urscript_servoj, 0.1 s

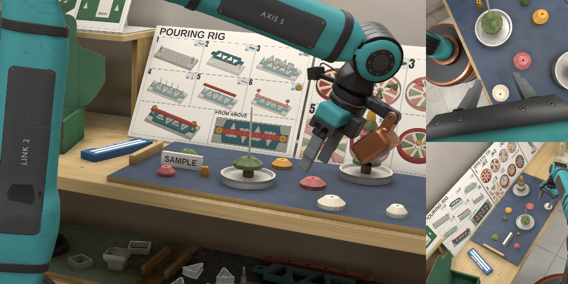R joints 58 0 109 17 87 44, 392 -406 90, 11 38 -92, 97 -26 0, 67. Camera -841 -634 432, 92 32 -25, 34 -94 4
servoj([1.0117, -0.0017, 1.9064, 0.2987, 1.5221, 0.7656])
rq_move(100)

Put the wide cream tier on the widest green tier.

servoj([1.0544, 0.0456, 1.8908, 0.2700, 1.5085, 0.6915])
